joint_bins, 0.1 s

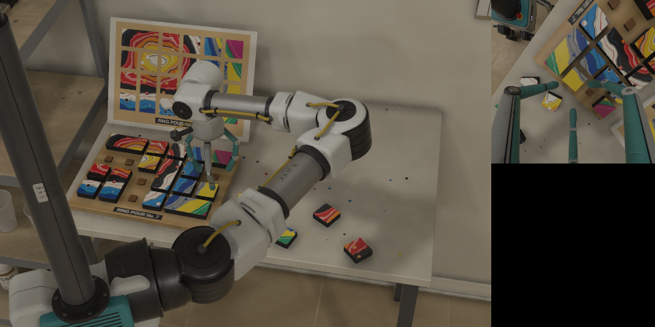R joints 107 62 -108 116 93 -82 69, 537 -314 84, 1 0 -100, 96 -28 1, 69, tips 0 -40 199, 35 20 199, -36 21 199. Torso joints 336. Base. Camera -718 -135 1356, 70 -15 -70, -26 -96 -6

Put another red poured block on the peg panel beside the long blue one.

130 141 128 135 127 125 115 100 128 128 128 128 128 128 128 128 128 128 128 128 128
